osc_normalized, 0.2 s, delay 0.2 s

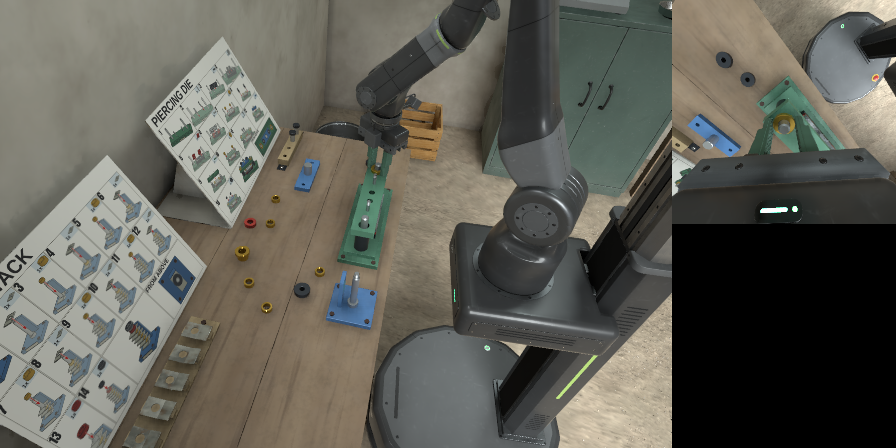R 363 -229 107, 0 0 -100, -78 63 0, 31. Base. Camera 381 665 775, 6 -71 -70, -99 -14 6

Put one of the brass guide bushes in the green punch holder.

[-0.005, 0.003, 0.002, 0.003, 0.007, 0.000, 0.26, 0.000, 0.000, 0.000]
